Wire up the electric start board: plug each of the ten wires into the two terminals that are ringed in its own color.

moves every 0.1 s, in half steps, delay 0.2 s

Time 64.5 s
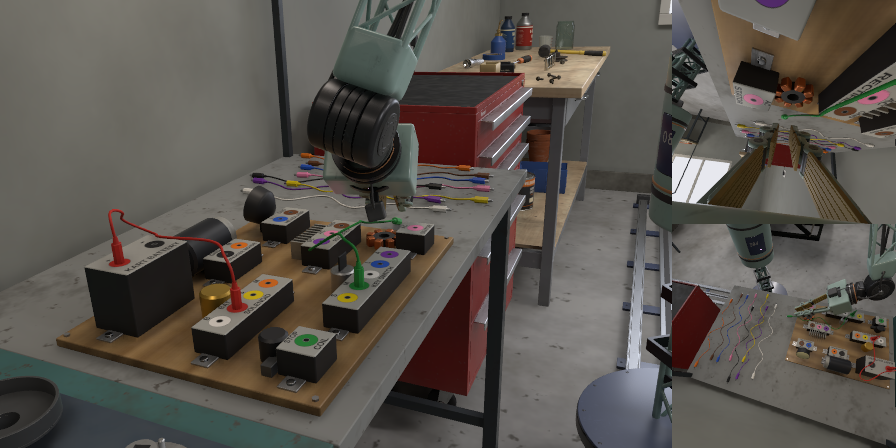C520 R518584504519555582402500522022e558440471

R504508523481512508500
R504512535467518511500
R506516539458520514500
R508522537456522513500
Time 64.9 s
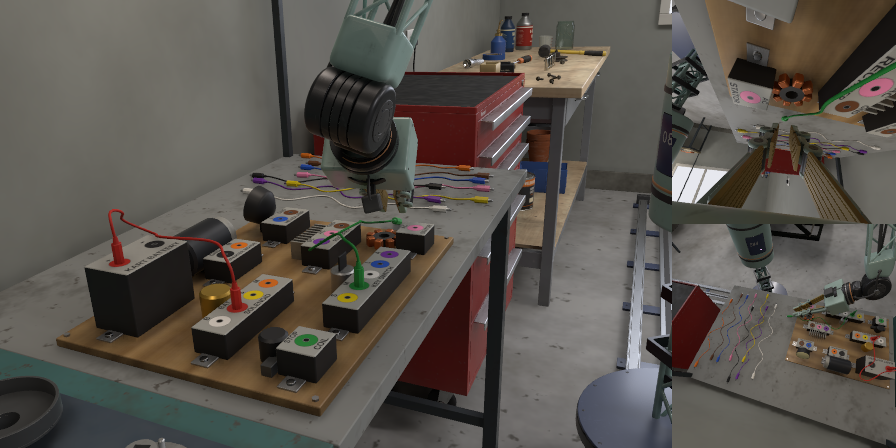C520 R518585507521562576404499527022e557437474

R509526533463520512500
R504526521475512507500
R503520512
R502512502
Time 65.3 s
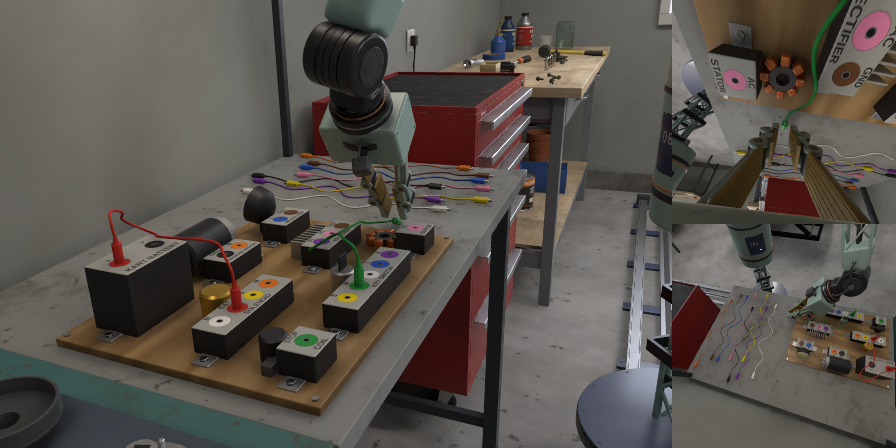C520 R520590514523581555408499540022e555421492

R502506502500500500478
hold
hold
hold
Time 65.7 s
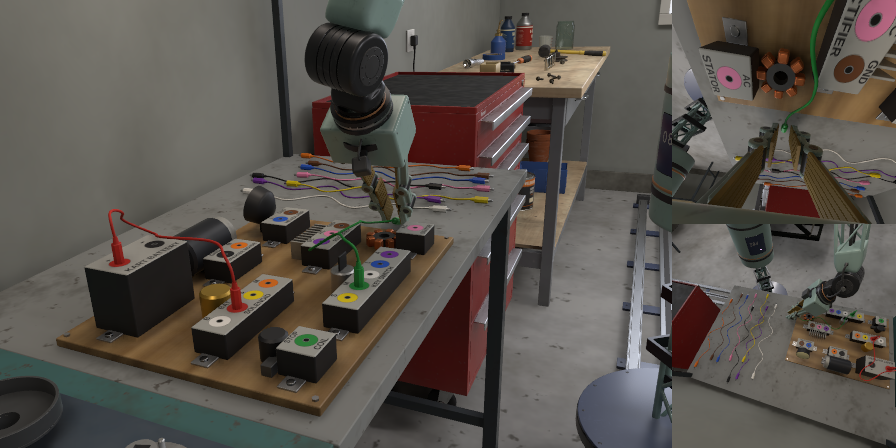C520 R520593515523582552409499541022e554421495

hold
hold
hold
hold
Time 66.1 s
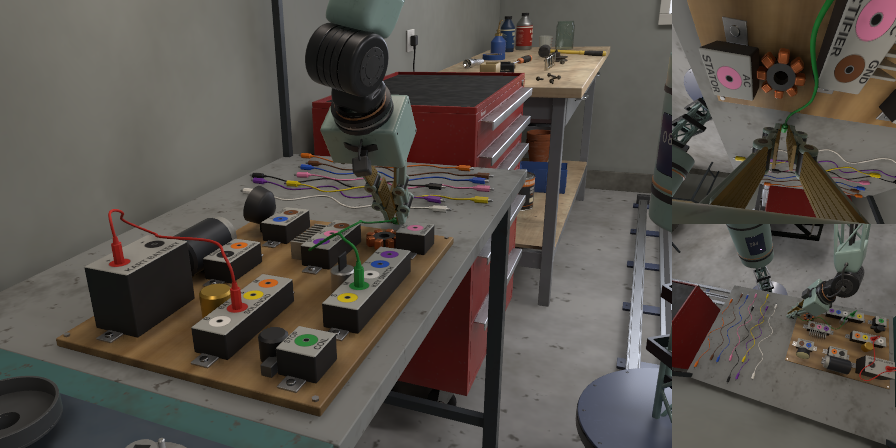C520 R520593515523582552409499541011e554421495

R500490500
R500476498
R497454488501504506500
R493436471503506514500
R490422447503510524500
R486418424504512535500
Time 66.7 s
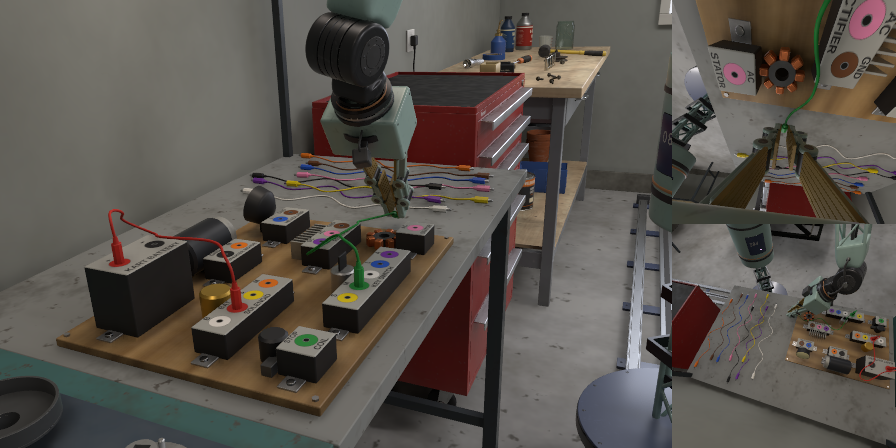C520 R520588514522582552409498542011e556416495

R480430401502514540500
R476446389500516542500
R474466385495516544500
R474478383489516545500
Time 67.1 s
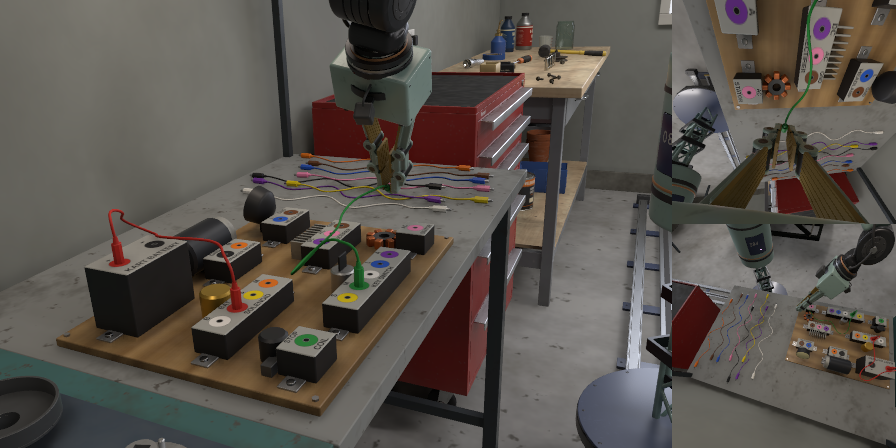C520 R517572499506585552416476549011e569402488

R474482383485516545500
R474484387481518544500
R474484387477518542500
R474482389473516541500
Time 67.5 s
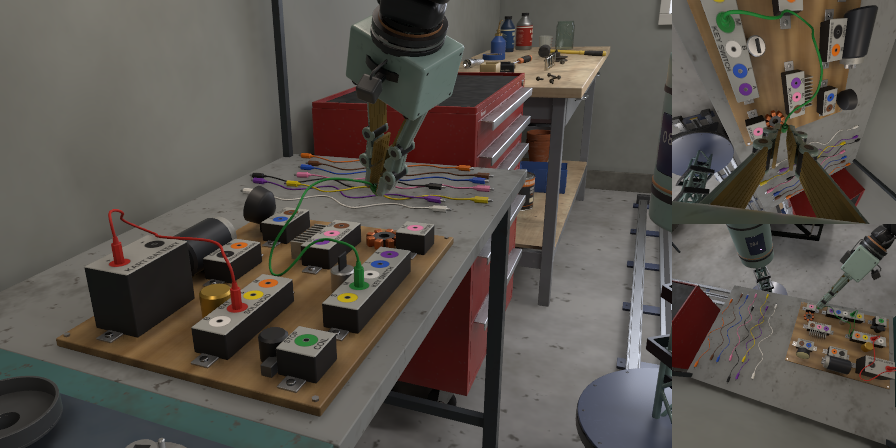C520 R512566475486586549434455560011e580398476

R472482388468516539500
R472482388464516536500
R468484386462516532500
R466484382461516528500
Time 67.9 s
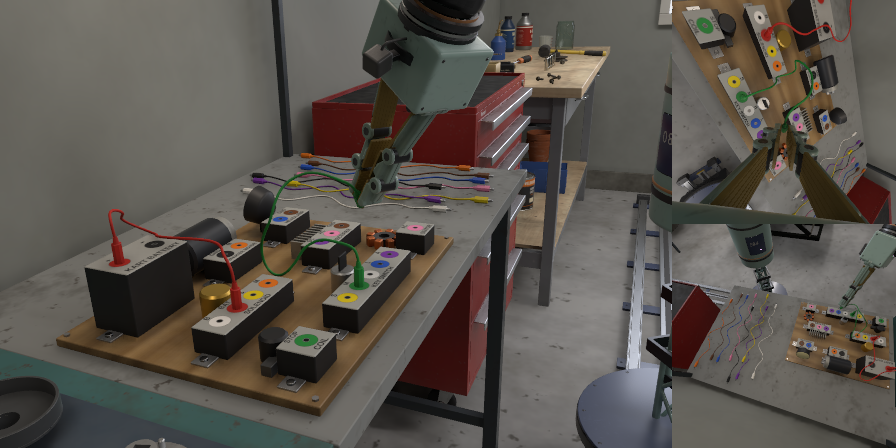C520 R506562452467586538458451576011e589396468

R464486380459514524500
R463488377457514522500
R462500379458514518500
R462518387458512514500
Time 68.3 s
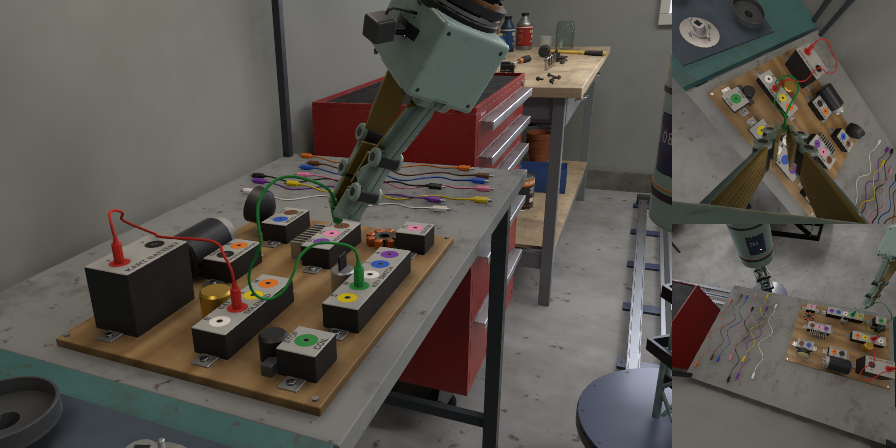C520 R500559427453586521478466591011e594396463

R470550418465508510500
R483576456471506507500
R490576485477502506500
R496562500486500503500
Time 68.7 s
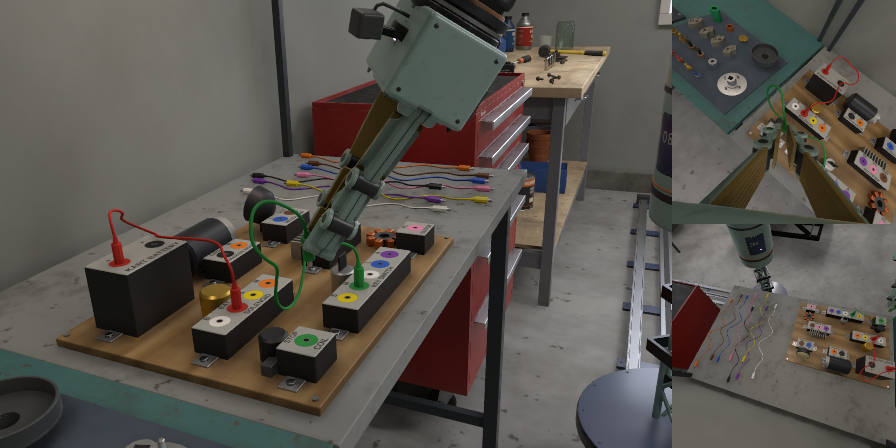C520 R493562405447585505491489599011e593403458

R502540504
R500528504
R500516502
hold
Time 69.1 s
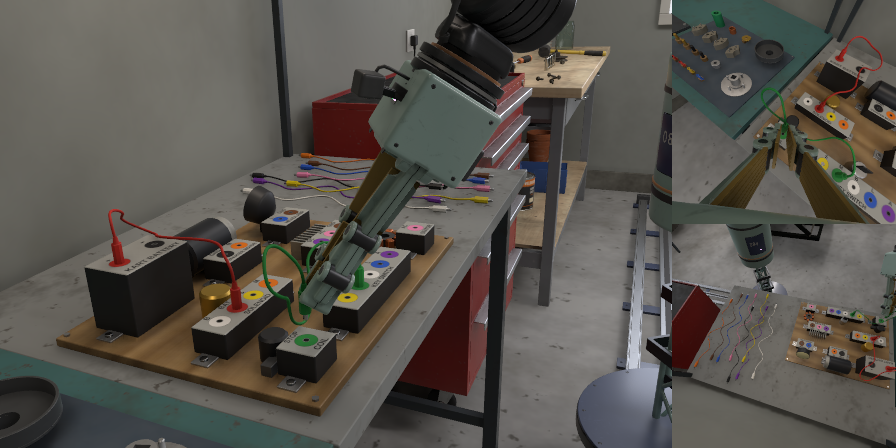C520 R492575403445583496492499600011e588410456

hold
hold
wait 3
R502508500
R504514500
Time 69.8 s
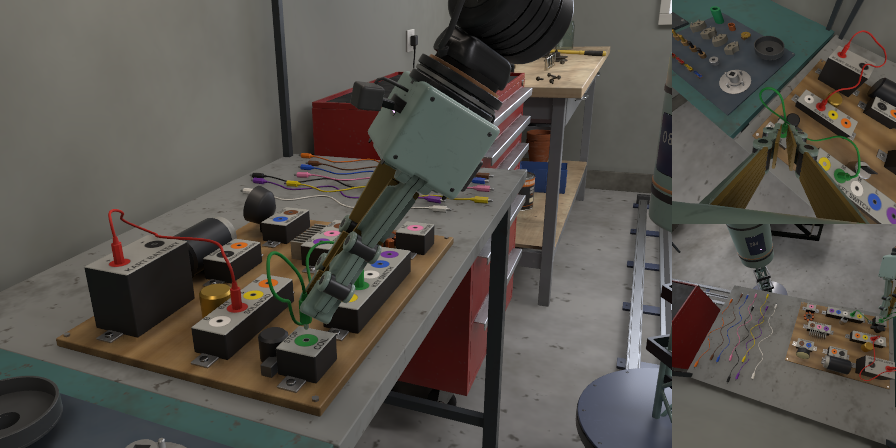C520 R492577403445583496492499600011e588411455

R502516500
R498512500
R496508500
R496508500
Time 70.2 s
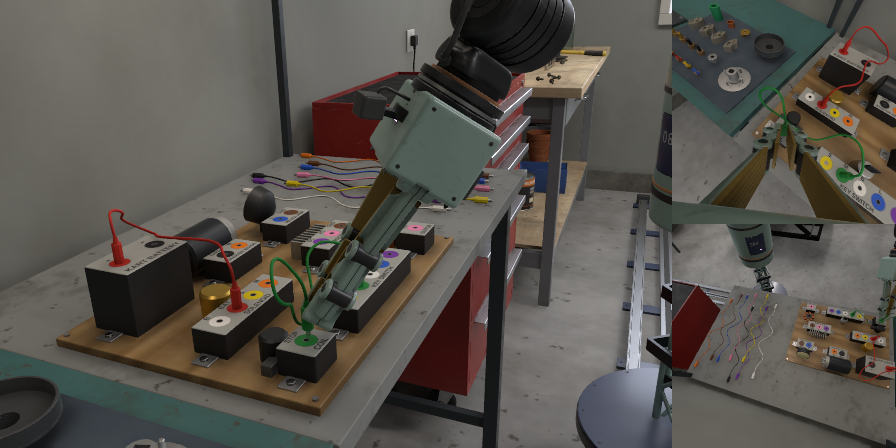C520 R492579403445583496492499600011e587413455

R498508500
R500512502
R500514500
R500518500
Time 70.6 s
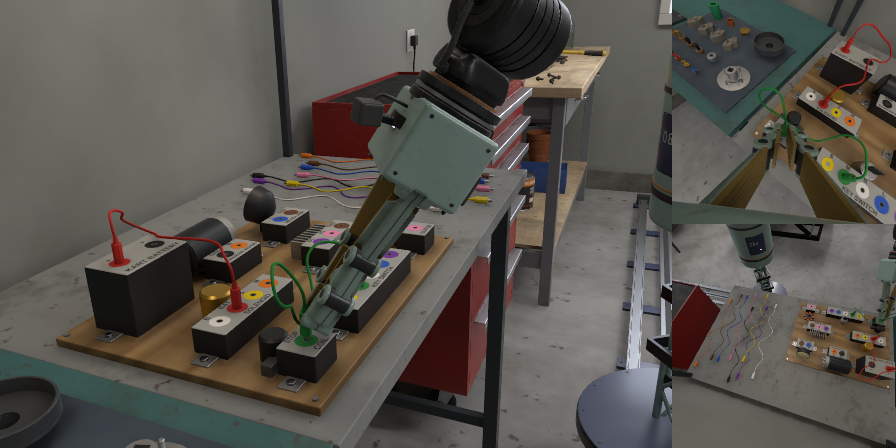C520 R492581403445583496492499600011e586414454

R498520500
R498522502
R498526502
R500528502
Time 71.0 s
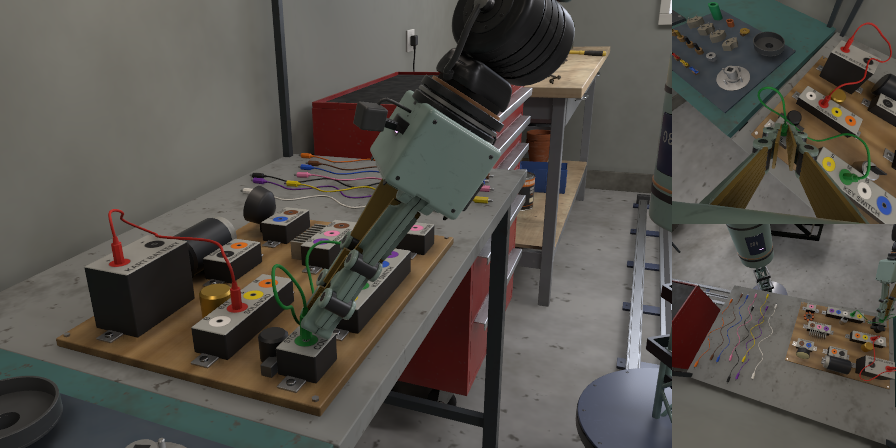C520 R492582403444583496492499600011e586415453

hold
hold
R500512502
R500506502
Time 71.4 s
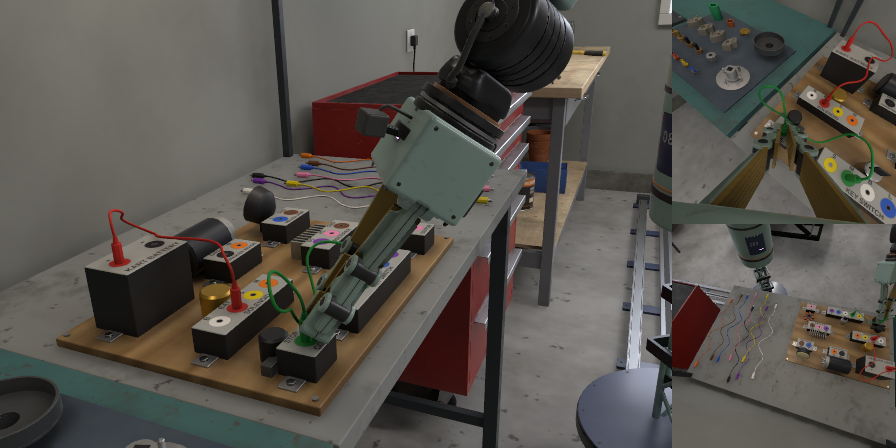C520 R492583403443582496492499600011e586416453

R500504502
hold
hold
R500502500502500498510
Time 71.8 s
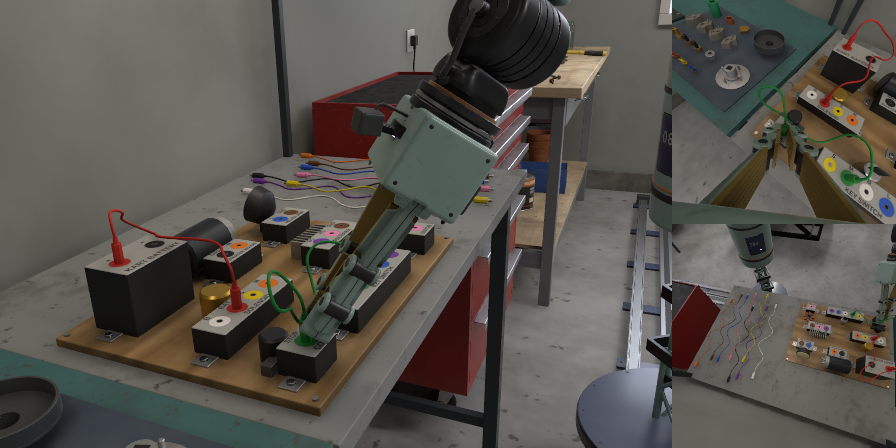C520 R492583403445583496492499600011e586416453

hold
R500500500500500500500
hold
hold
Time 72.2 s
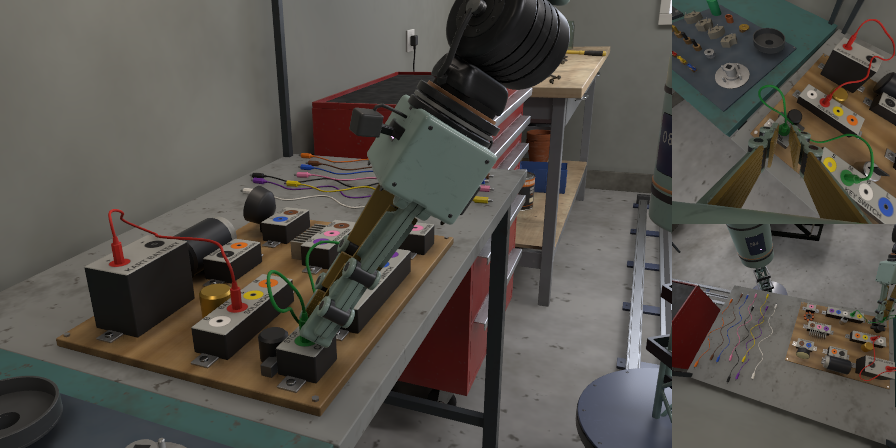C520 R492583403445584497492498600021e586416453

hold
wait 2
R504490500
R512478499
R526454501
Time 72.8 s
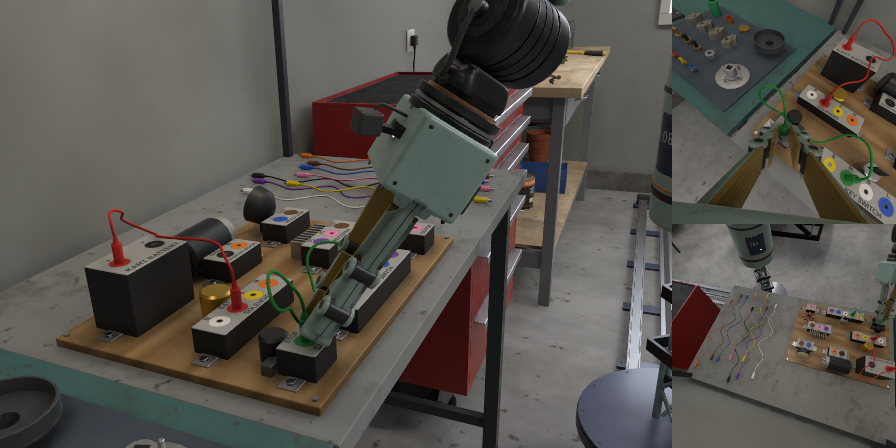C520 R492583403445583497492499600021e586416453

R538434506
R548414525506494497500
R549406547515488496500
R536420582525478493500
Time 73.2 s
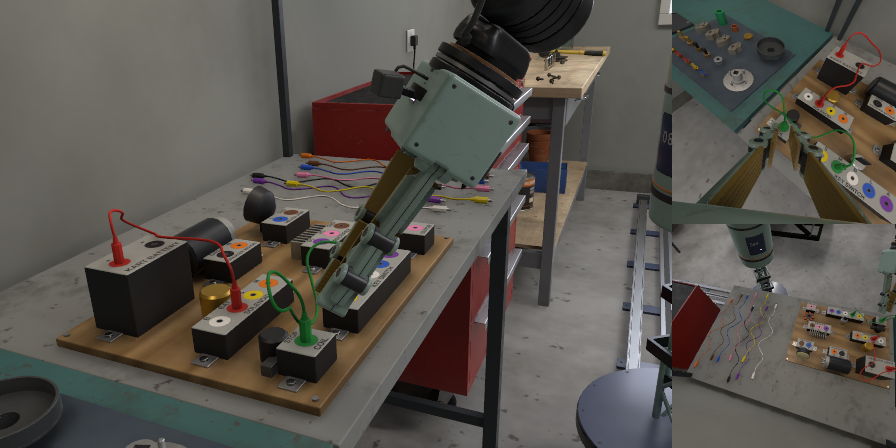C520 R497572403444583496491499600021e591408455

R516448610533472491500
R496476628537468490500
R488494631539466490500
R484502629541466490500
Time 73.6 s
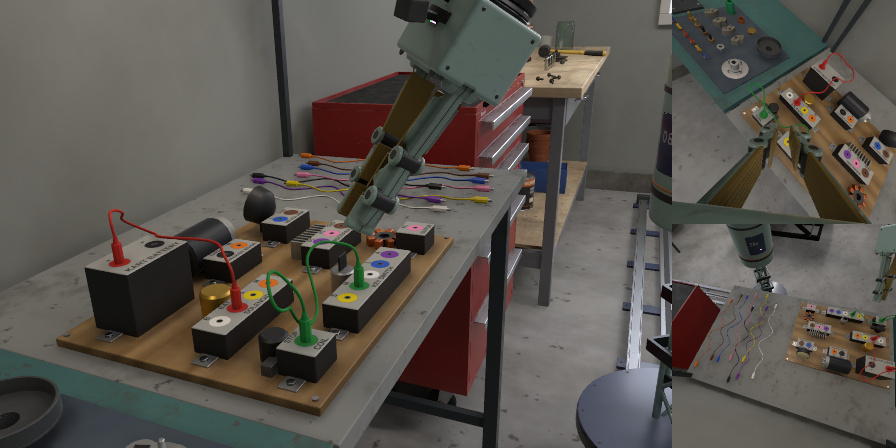C520 R503557421447585501474482595021e597390466

R483508627541468490500
R483510621541468490500
R484512617541466492500
R484514613541466492500
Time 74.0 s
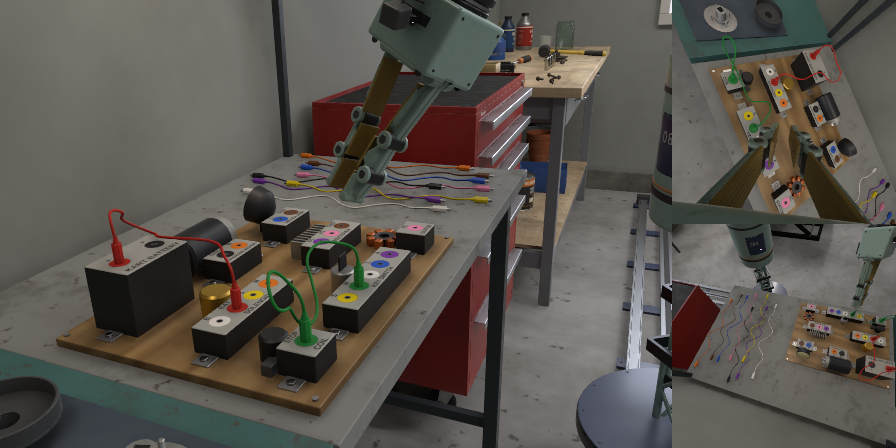C520 R501557447451587511450462577021e593385477

R486514611541466492500
R486514609541466492500
R486516609541466492500
R485516607541466492500
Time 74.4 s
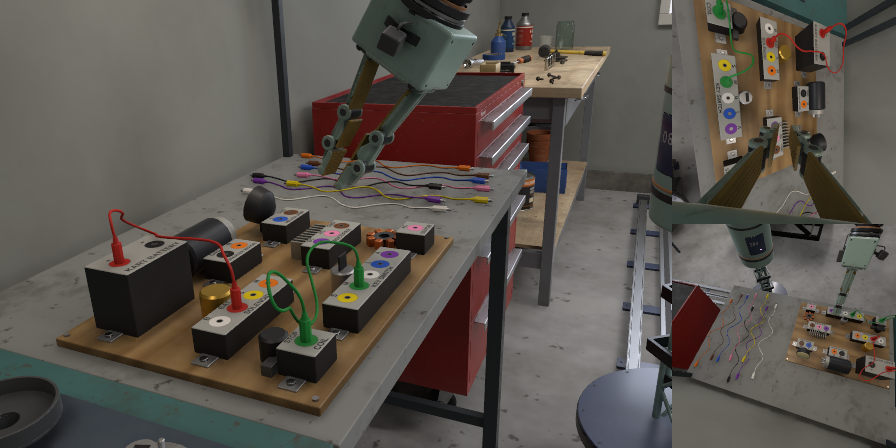C520 R498560470452585522430448549021e587385484

R486518609541466492500
R487516607541466492500
R489518607539466494500
R486518609539466494500
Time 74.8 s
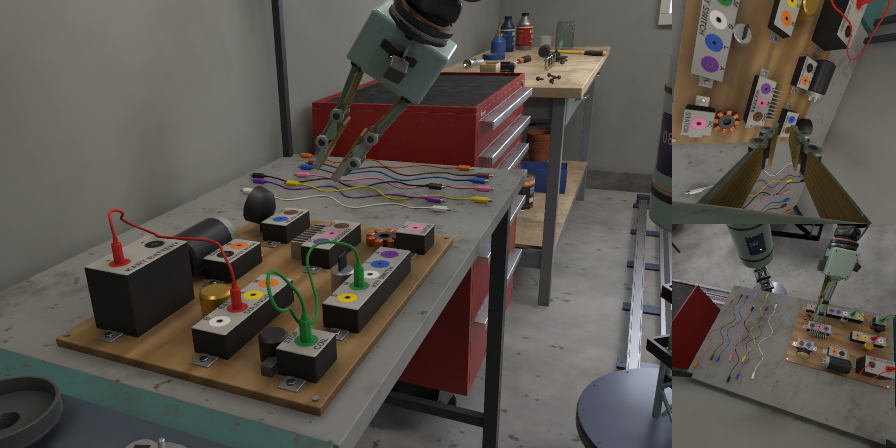C520 R495563492450580531419444514021e581388490

R486518609541464494500
R486518611541464492500
R488520611541466492500
R488522615539466494500
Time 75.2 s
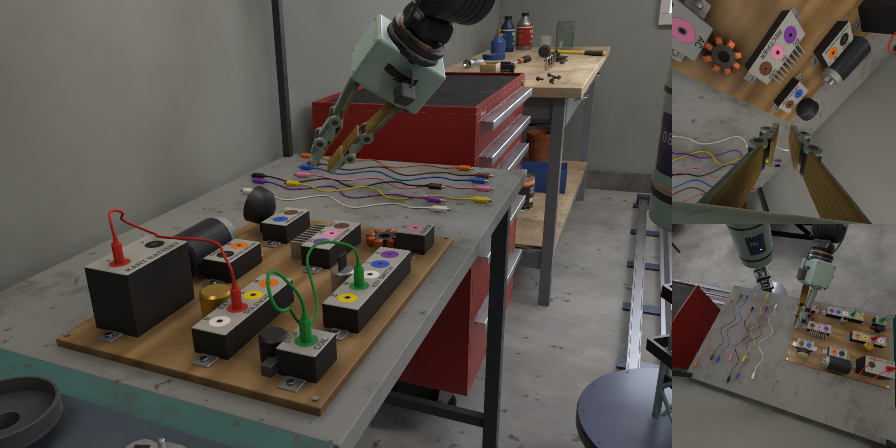C520 R492566514444574538417449477021e574391497

R488524615539466494500
R487526619539466494500
R485528623539466494500
R487530627539464494500
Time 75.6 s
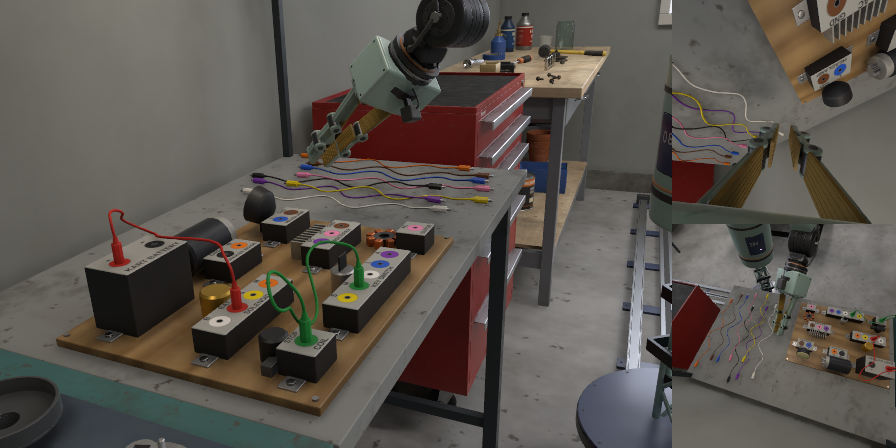C520 R490571538438566542425464445021e564397508

R487532627537466494500
R485536621535470496500
R484536609530474497500
R485534585523480496500
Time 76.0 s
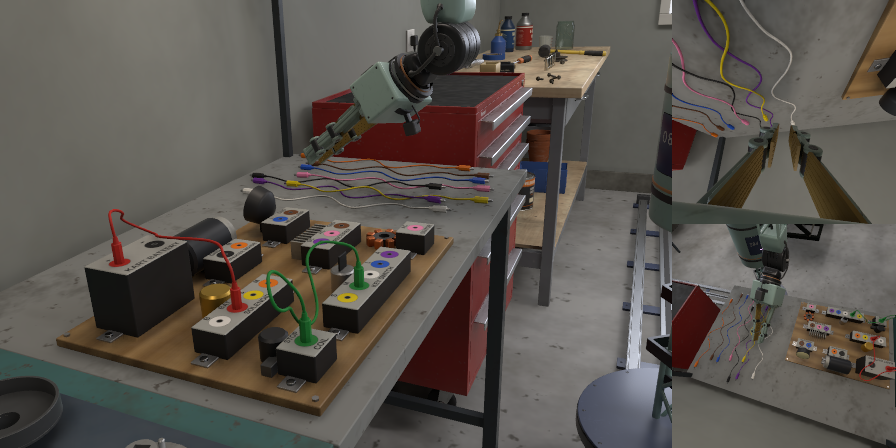C520 R487577564431559541440486421021e551408527

R486532559516486498500
R488524533
R490522515504498500500
R493510505
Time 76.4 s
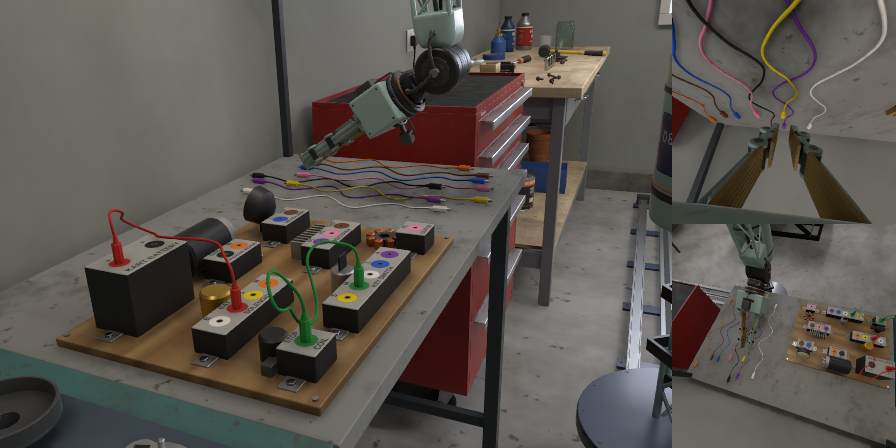C520 R483584579427555540452500412021e543418544

hold
R500502500
R500502500
hold
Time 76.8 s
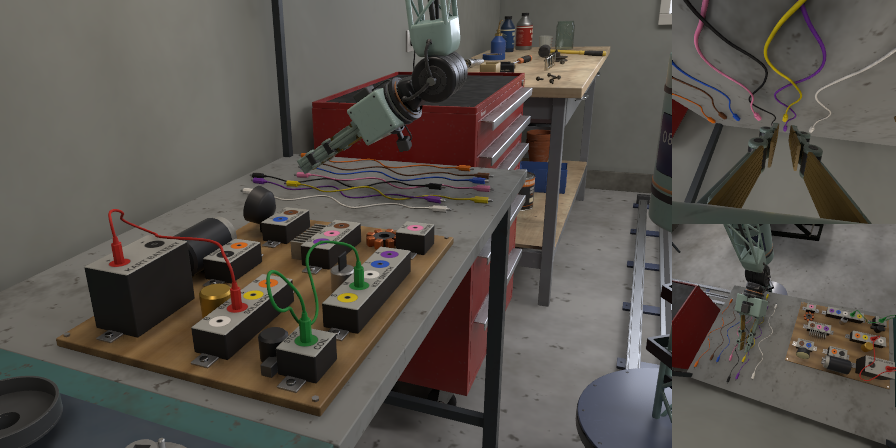C520 R482586581426554540452500412021e541422546

hold
hold
R494504503
R485508506
R474518513498500498500
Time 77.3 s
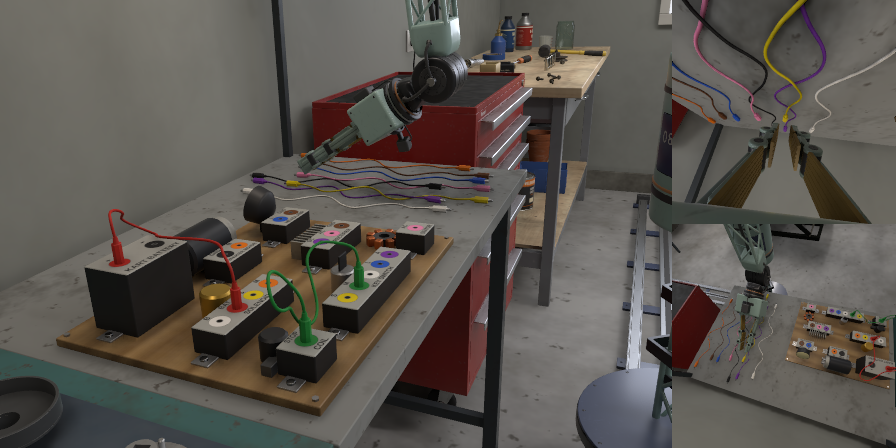C520 R482586581426554540452500412021e541422546

R468526519496500496500
R470530519
R479528512
R487522505
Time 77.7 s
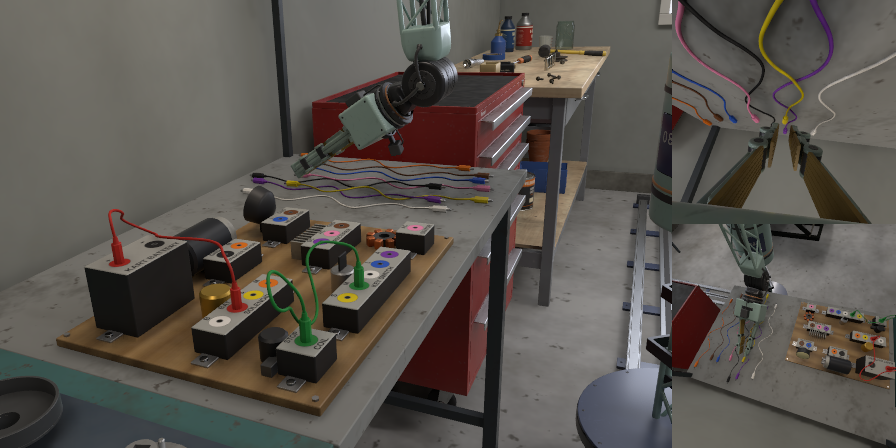C520 R477590583427556540452500412021e539424549

R494514503
R496506502
R498502502
hold
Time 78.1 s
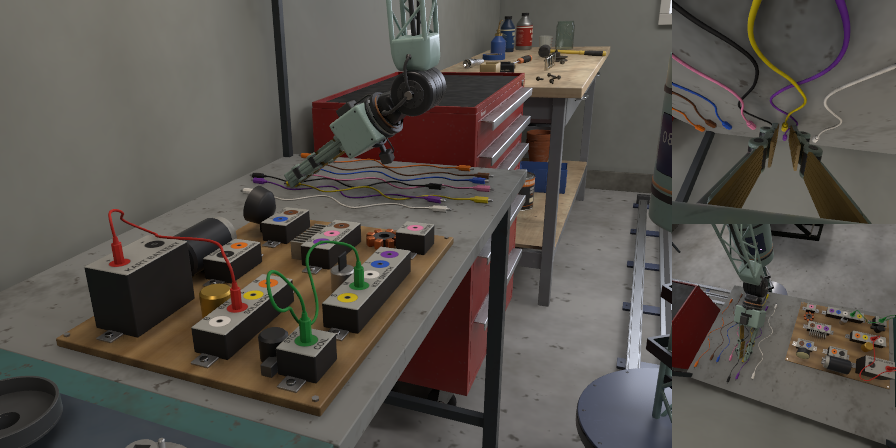C520 R474594585428556540452500412021e537429551

hold
R502500500500500500478
hold
R500500500
hold
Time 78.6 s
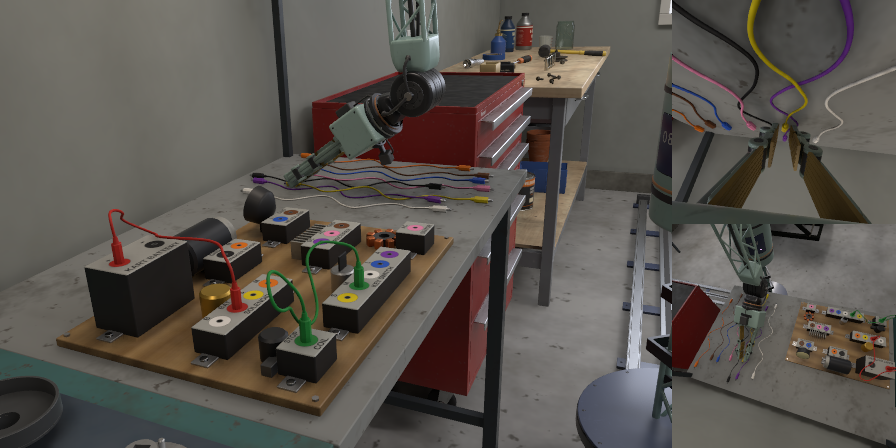C520 R474595585428556540452500412021e537429552

hold
hold
hold
hold
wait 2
